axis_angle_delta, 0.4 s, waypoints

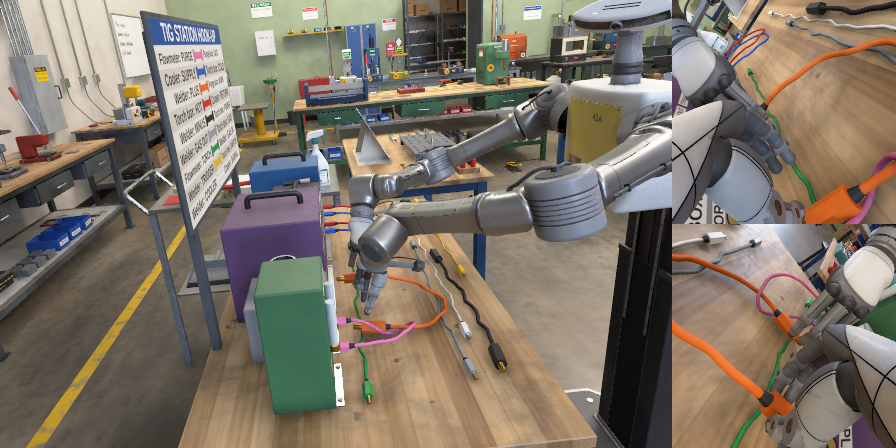R 710 -2 72, 26 -1 -97, 1 100 -1, 20, tips 16 32 134, 26 67 135, 7 69 135, -11 47 60. L 704 144 72, 26 -2 -97, 8 100 0, 38, tips 14 -23 134, 27 -78 136, 7 -77 136, -11 -43 71. Base. Camera 774 1116 650, -1 -93 -36, -99 5 -9

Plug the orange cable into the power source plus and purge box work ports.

right position: 0.0 0.0 0.0; gripper: 0.5; thumb: -0.1 2.7 -1.0; index: -0.3 -1.3 -0.4; middle: -0.1 -1.1 -0.4; ring: 0.0 0.0 0.0
left position: -0.5 1.1 -0.1; rotation: 0.07 0.33 -0.94 2.3; gripper: 3.8; thumb: 0.0 -0.1 0.0; index: -0.1 0.0 -0.1; middle: 0.0 0.1 0.0; ring: 0.0 0.0 -0.1
base: 0.0 0.0 0.0
